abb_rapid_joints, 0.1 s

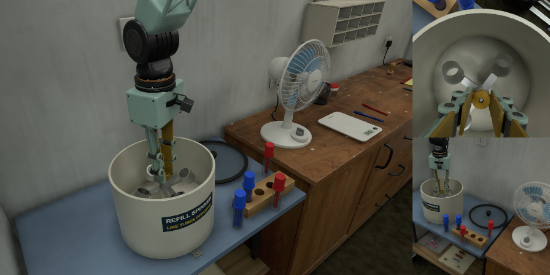R joints -10 42 102 0 36 163, 800 139 190, 0 0 -100, -46 89 0, 31. Torso joints 163. Camera 263 418 658, 67 -53 -52, -62 -79 0
MoveAbsJ [-10.2,42.2,101.9,0.1,35.8,162.5], vmax, fine, tool0;
g_MoveTo 30.6;
Set_torso [163.4];

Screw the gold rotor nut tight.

MoveAbsJ [-10.3,42.2,101.9,0.1,35.8,163.1], vmax, fine, tool0;
g_MoveTo 43.9;
